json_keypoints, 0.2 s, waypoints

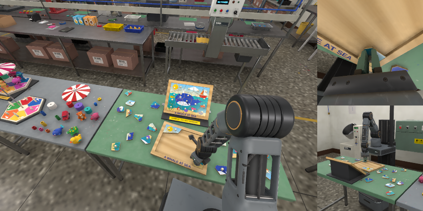R 344 97 31, 0 0 -100, 82 -57 0, 11. Base. Camera 13 197 776, 63 26 -74, 38 -92 0
{"arm": {"points": [344.8, 97.0, 151.4, 331.8, 105.6, 31.5, 357.0, 88.0, 31.4]}, "base": [0.0, 0.0, 0.000]}

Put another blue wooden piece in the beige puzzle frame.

{"arm": {"points": [344.8, 96.9, 149.4, 327.3, 108.8, 29.4, 361.5, 84.9, 29.3]}}
